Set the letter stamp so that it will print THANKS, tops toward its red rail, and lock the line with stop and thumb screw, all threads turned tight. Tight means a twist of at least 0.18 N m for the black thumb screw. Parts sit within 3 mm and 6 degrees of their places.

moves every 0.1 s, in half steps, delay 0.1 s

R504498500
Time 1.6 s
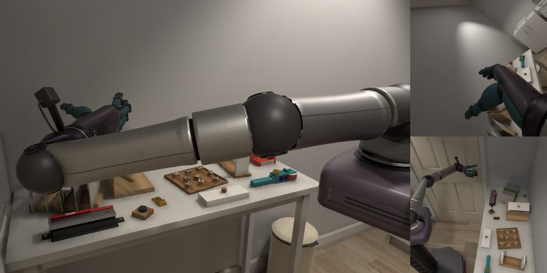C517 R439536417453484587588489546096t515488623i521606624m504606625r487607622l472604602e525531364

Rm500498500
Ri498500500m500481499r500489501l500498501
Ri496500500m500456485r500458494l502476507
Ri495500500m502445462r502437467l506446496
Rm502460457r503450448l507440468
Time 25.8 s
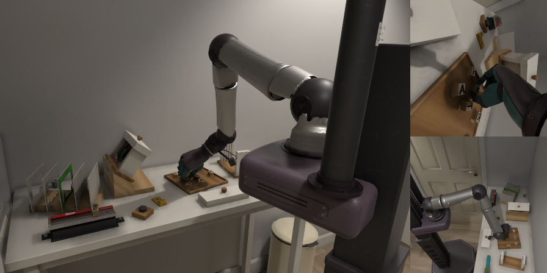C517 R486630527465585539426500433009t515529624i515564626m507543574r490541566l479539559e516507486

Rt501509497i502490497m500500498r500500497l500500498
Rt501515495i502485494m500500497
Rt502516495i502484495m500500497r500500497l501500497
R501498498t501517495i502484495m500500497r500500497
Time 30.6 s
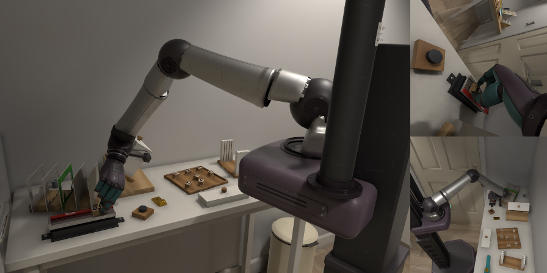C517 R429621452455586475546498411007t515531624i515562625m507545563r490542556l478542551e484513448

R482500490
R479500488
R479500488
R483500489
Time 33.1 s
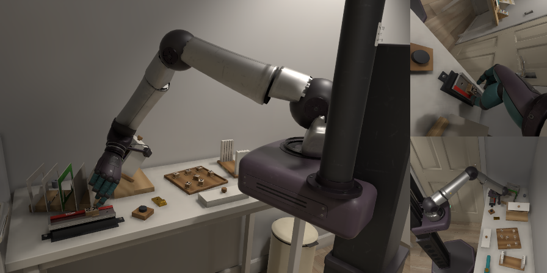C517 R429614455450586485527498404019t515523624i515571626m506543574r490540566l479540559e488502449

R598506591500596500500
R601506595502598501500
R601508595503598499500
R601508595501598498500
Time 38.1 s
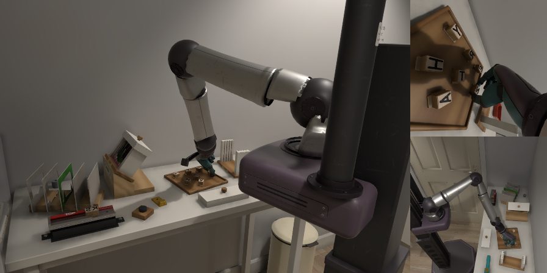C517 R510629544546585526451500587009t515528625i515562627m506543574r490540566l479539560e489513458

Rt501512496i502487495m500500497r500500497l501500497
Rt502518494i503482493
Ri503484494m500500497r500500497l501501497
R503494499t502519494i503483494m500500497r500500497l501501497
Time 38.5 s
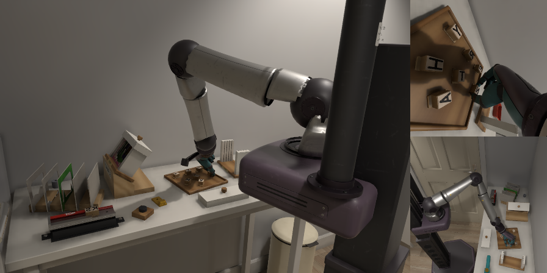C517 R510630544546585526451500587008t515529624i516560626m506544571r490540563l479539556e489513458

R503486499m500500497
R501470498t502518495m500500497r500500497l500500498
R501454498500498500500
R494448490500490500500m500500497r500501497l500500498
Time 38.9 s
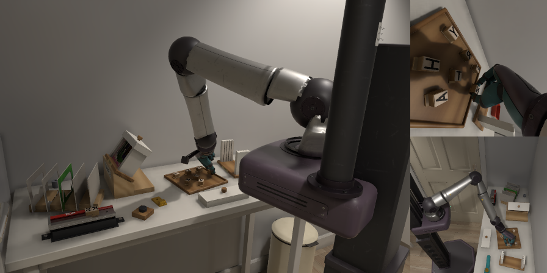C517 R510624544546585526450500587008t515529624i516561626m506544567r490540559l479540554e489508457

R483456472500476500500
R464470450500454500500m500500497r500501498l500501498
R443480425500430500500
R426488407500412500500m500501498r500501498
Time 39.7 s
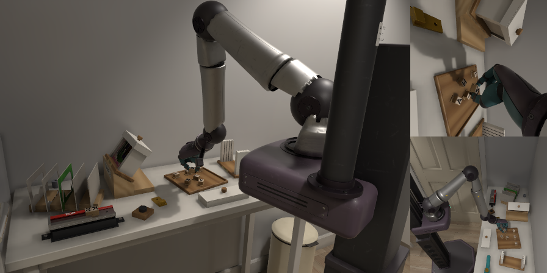C517 R485617515505584554400501509008t515529624i516561626m506545563r490542556l478541551e505487465

R415492394499396502500
R417492394497396501500
R417492397497396501500e503500504
R416492399498396499500
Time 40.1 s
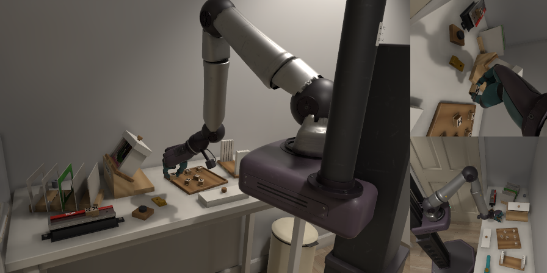C517 R470615498475584548411500453008t515529624i516561626m506545563r490542556l478542551e509485466

R416494399498394499500
R415494401500394500500
R415494402500396500500t503518495r500501500
R412494403498396499500
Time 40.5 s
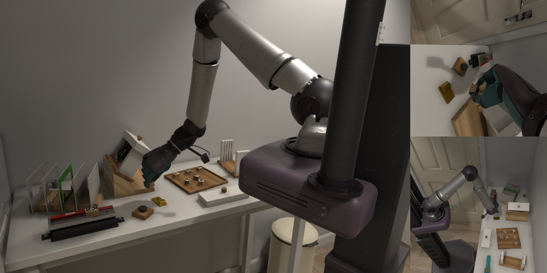C517 R453614479451584523459501409008t515529624i516561626m506545563r490542556l478542551e503488463

R410492402499396497500
R414494407501400498500
R420494413500406500500
R432498428500422500500
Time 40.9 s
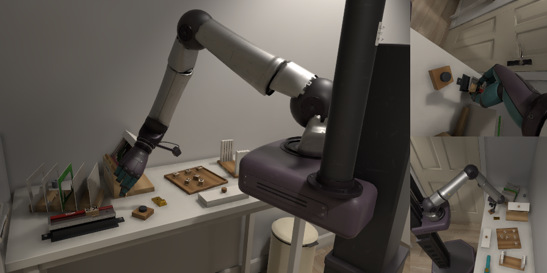C517 R435613458449585485528501404008t516529624i516561626m506545563r490543556l478542551e492497454

R451504448500444500500
R474508469500468500500
R490508485
R499506497
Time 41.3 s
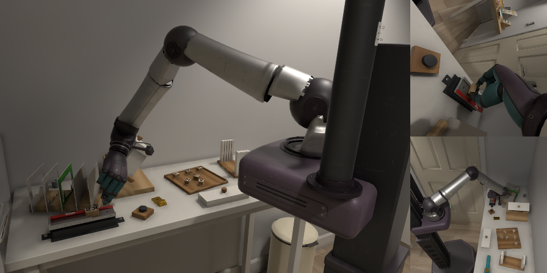C517 R430614452453585476546501411008t516529624i516561626m506545563r490543556l478542551e487505450

hold
R502500501
hold
hold
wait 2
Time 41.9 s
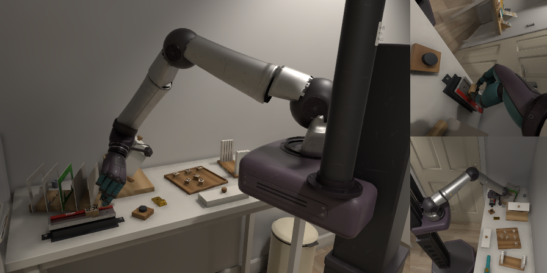C517 R430615452453585476546500411008t516529624i516561626m506545563r490543556l478542551e487506450

hold
R504498500
hold
R504498500
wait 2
R503502499
R501506498
R499514497498500499500
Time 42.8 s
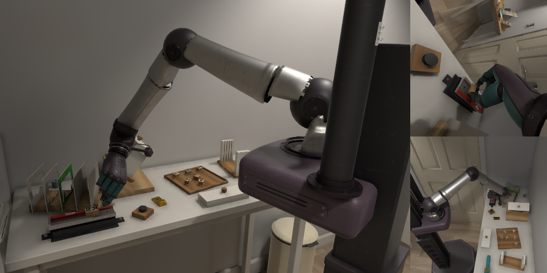C517 R430616452453585476546500411008t516529624i516561626m506545563r490543556l478542551e487506450

R499520497498502499500
R498522499
R500518500499502502500
R499512497
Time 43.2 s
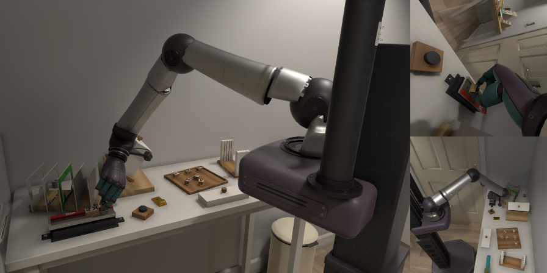C517 R429620452453585475545499411008t516529624i516561626m506545563r490543556l478542551e486510451

R497508496
R489502494
R482500490t504518494i502483494
R479498488
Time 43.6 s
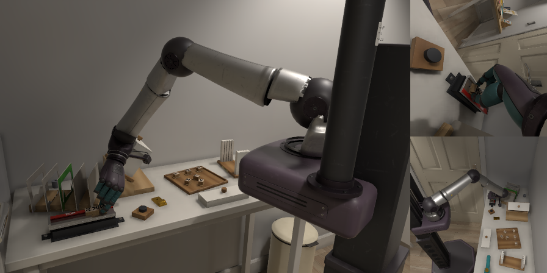C517 R427620451452584475545500411008t516529624i516561626m506545563r490543556l478542551e485512451

R480498487
R485498490
R490498492
Rt501518495
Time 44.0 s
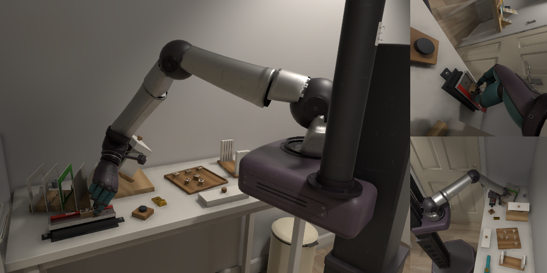C517 R424620449453585475545500411008t517530624i516561626m506545563r490543556l478542551e484513449

hold
hold
hold
Rt501515496i502486496
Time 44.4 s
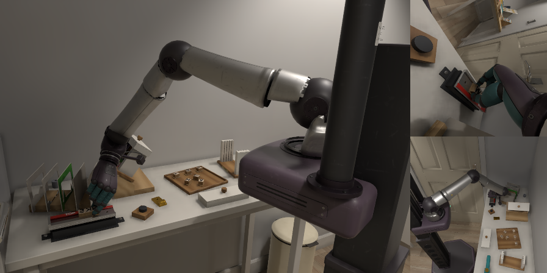C517 R423620449453584475545499411008t517529624i516561626m506545563r490543556l478542551e484513449

R503498499t501506499i501495499
Rt500499500i500501500
Rt500497500i499503500
Rt500495500i499504500
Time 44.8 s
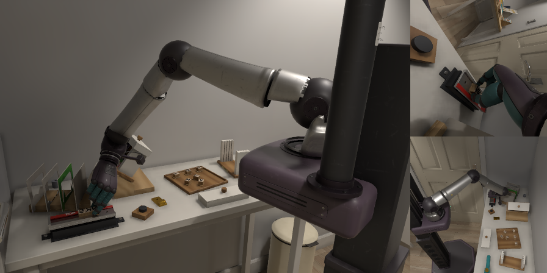C517 R423620449452584475545499411012t516527625i515564626m506545563r490543556l478542551e484513449

Rt500493499i500509499m500500502r500500503l500499501
Rt499496500i500507499m500499507r500500504l501498505
Rt499499500m500499505r500496505l500499504
Ri500501500m500500506r500498505l500499503
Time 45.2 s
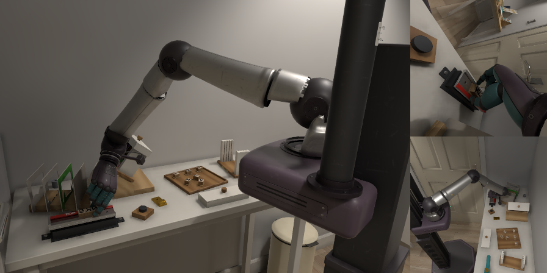C517 R423620449452584475545499411020t516522624i515571625m506544568r490542560l478540555e484513449

R503492499m500500505r500500503l500500502
R503484499i500499500m500500505r500501503
R505470503m500500502r500500502l501500502
R510462508500502500500m500500501r500499503
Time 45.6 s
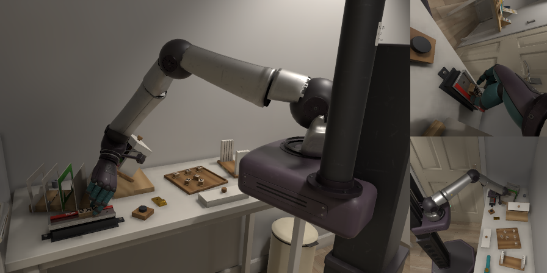C517 R424618449452584475545500411019t515523625i515571625m507544573r490541564l478540557e484511449

R525466521500506500500r500499501l500500502
R543478538500510500500r500500501l500500502
R567492560500516500500
R585502577500520500500
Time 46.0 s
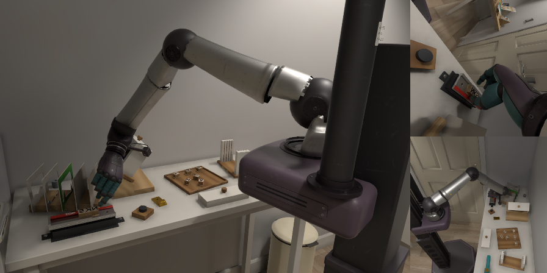C517 R432614457451585479538500408019t515523625i515571625m507544574r490541566l478539559e488505451

R598506588500522500500
R603510591500524500500
R605508592500524500500
R603510591500524500500
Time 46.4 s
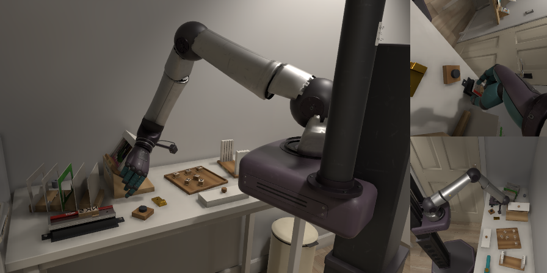C517 R448615472448584486526500403019t515523625i515571625m507544574r490541566l478539559e494501461

R602508593501524498500
R602508593501524498500
R602508593500524500500e551504560
R603510591500526500500e555508562
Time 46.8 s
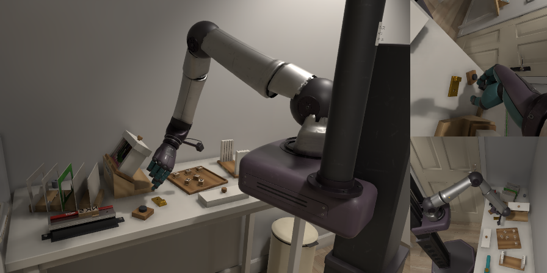C517 R468617492447585495509500400019t515523625i515571625m507544574r490541566l478539559e503500471

R603510591500526500500
R602508593501524498500
R602510593501524498500
R598510591500524500500
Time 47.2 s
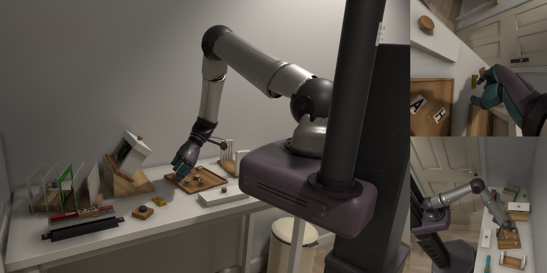C517 R484619507447585502495500400019t515523625i515571625m507544574r490541566l478539559e513503482

R595510585500524500500
R584508576500520500500
R565512556501516498500
R541516537502510501500
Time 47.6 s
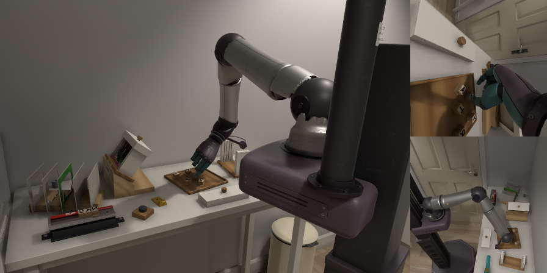C517 R501622523448585510481499402019t515523625i515570625m507544574r490541566l478539559e522507490

R521518516
R509514505
hold
hold
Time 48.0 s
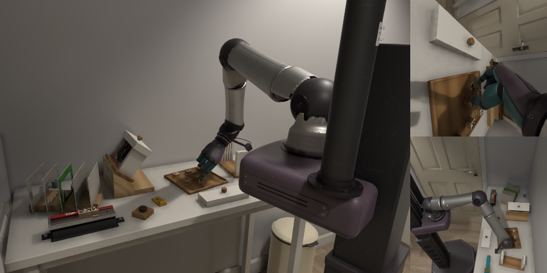C517 R502624524448585511480500402019t515523625i515570625m507544574r490541566l478539559e524510492

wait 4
R499498497
hold
hold
hold
R497500494
R495502488498502499500
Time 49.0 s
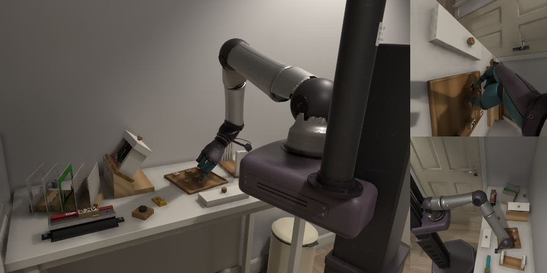C517 R502624524448585511480500402019t515523625i515570625m507544574r490541566l478539559e524510492

R491508484
R492514482
R494520485
R498524492
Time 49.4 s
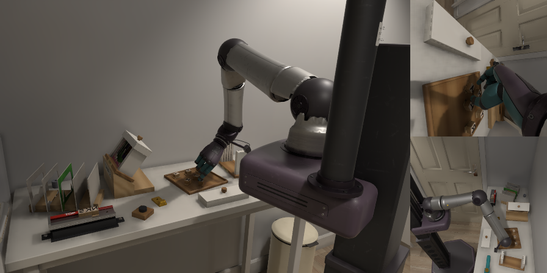C517 R500626521448585511479499402019t515523625i515570625m507544574r490541566l478539559e522511491

R502522496
R503516499
R503508499
hold
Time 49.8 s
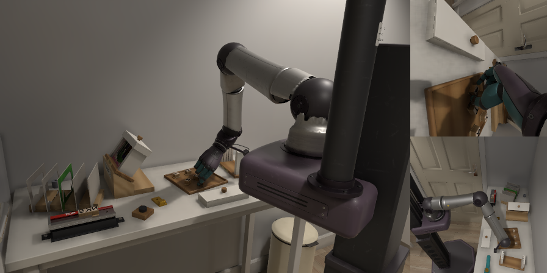C517 R500630521448585511479499402019t515523625i515570625m507544574r490541566l478539559e522514492

hold
hold
Rt500505500i500496500
hold
Rt500505500i500496500
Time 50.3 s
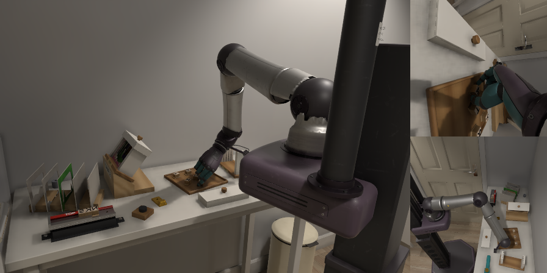C517 R500630521448585511479499402014t516526625i516568625m507544574r490541566l478539559e522514492

Rt500505500i500495500
Rt500505500
Ri500495500
Rt500503499i500497499
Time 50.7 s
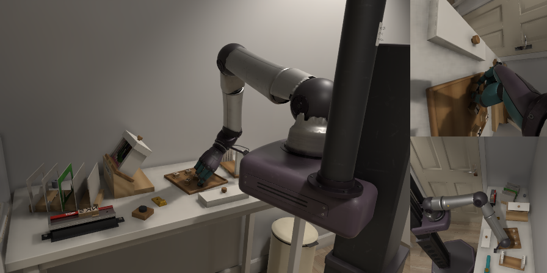C517 R500630521448585511479499402009t516530625i515564626m507544574r490541566l478539559e522514492

Rt500509497i501490497m500500498r500500498l501500498
Rt501516495i502485495m500500497r500500497
Rt501517494i502484494m500500497r500500497l501500497
R501494498t501517495i503483495m500500497r500500497
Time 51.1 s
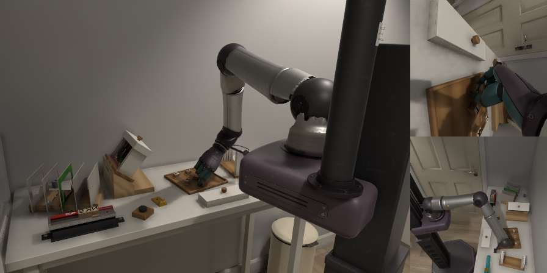C517 R500630521448585511479499402007t515531624i515563625m507544571r490541563l479540557e522514492

R501484498m500500497r500500497l501500498
R499468497m500500497r500500497l500500498
R499452497i502483494m500500497r500500497l500500498
R492448486501510498500
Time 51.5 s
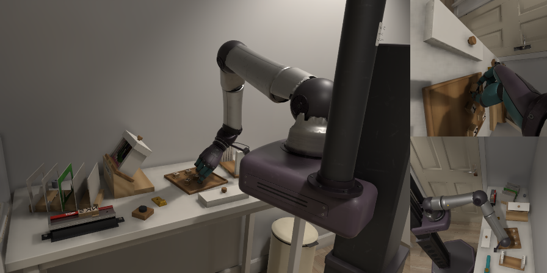C517 R500624521448585511478499402007t515531624i515563625m507544567r490540560l479540554e522510491

R474456472501526498500m500500497r500501497l500501498
R448468449502548501500
R421480424501570503500i503484494m500500497l500501498
R411486409501582503500
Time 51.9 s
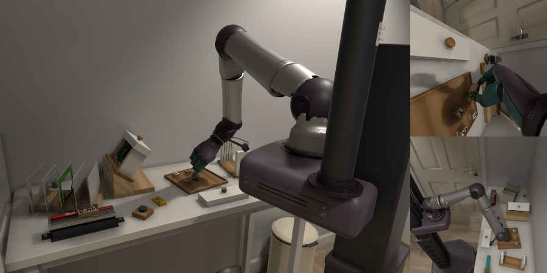C517 R492619514453585525454500411007t515531624i515562625m507544564r490541557l478541552e519497484

R412490408500584500500t502517494m500501498r500501499l500501499e495428451
R417490415500580500500e513440468
R424490422498574499500e506458473
R431492427498568499500r499501499e470474456
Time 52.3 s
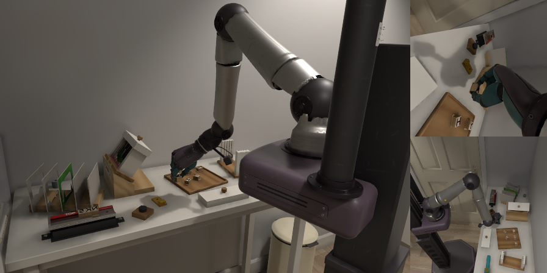C517 R475617497474585546413500450007t515531624i516563625m507545562r490542556l478542551e519486477

R433494431500564500500
R432494433500564500500
R432492437502566501500
R431490439502566501500
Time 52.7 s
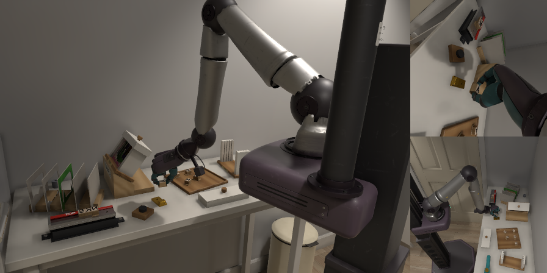C517 R464616486492585552401500483007t515531624i516563625m507545562r490543556l478542551e505483460

R433492443504562500500
R438492447504558502500
R444492453502552501500
R446490457502550501500
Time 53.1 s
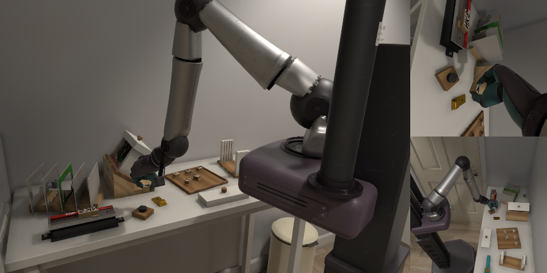C517 R454615476511585552402501520007t515531624i516563625m507545562r489543556l478542551e492484434

R445490458502548501500e470522376
R445490456504548502500e478524415
R445492456504548502500e484522466
R451494457502548501500e486524508
